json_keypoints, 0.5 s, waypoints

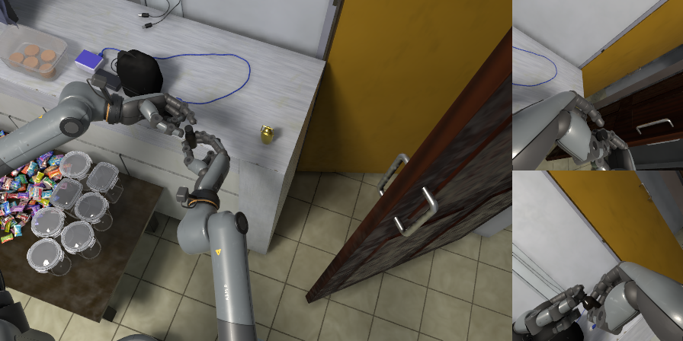R 514 387 1026, -17 96 -20, 99 17 0, 14, tips 16 29 123, 25 60 124, 6 60 124, -14 42 57. L 504 413 1058, 49 -87 -10, -79 -49 37, 13, tips 17 -26 123, 25 -66 125, 6 -44 74, -13 -40 66. Camera 393 -96 1904, 22 37 -90, 90 -43 4
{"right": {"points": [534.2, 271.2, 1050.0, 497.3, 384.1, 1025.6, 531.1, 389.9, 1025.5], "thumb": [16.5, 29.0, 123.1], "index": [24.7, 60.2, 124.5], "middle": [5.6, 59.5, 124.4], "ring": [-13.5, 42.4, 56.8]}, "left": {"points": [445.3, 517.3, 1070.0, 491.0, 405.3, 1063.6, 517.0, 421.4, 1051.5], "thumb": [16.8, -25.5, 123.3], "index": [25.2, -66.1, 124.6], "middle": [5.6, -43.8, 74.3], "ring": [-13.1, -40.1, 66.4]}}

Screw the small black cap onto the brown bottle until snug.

{"right": {"points": [534.1, 271.2, 1050.1, 504.1, 385.2, 1025.8, 524.0, 388.6, 1025.7], "thumb": [23.9, 72.0, 101.0], "index": [22.8, 37.2, 113.8], "middle": [5.6, 41.0, 114.4], "ring": [-13.3, 41.8, 57.3]}, "left": {"points": [448.4, 511.1, 1070.7, 494.1, 399.3, 1061.7, 519.7, 415.5, 1049.8], "thumb": [16.8, -27.3, 123.3], "index": [25.4, -65.7, 124.6], "middle": [5.6, -43.8, 75.3], "ring": [-13.1, -40.0, 66.3]}}
